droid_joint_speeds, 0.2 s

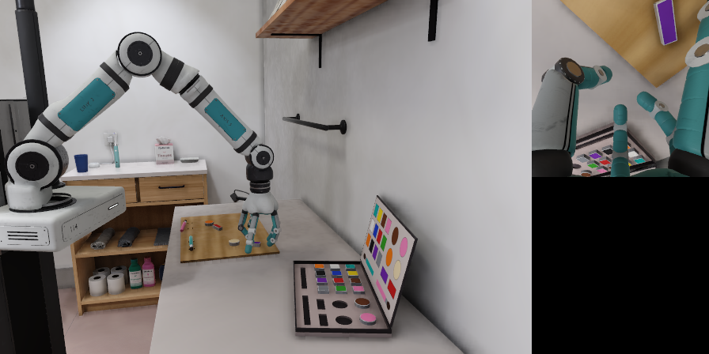R joints -25 39 98 0 43 17, 567 236 59, 1 0 -100, 99 14 1, 42, tips 0 -29 147, 109 -36 133, 17 24 147, -17 23 147, -112 -36 129. Torso joints 663. Base. Camera 717 -851 474, -12 97 -20, 99 12 -2

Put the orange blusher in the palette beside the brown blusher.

[-0.43, -0.11, 0.20, 0.02, -0.09, 0.35, 0.73, 0.000, 0.000, 0.000, -0.005, 0.001, 0.005, 0.000, 0.000, 0.000, 0.000, 0.000, 0.000, 0.000, 0.000, 0.000, 0.000, 0.000, 0.000, 0.00]
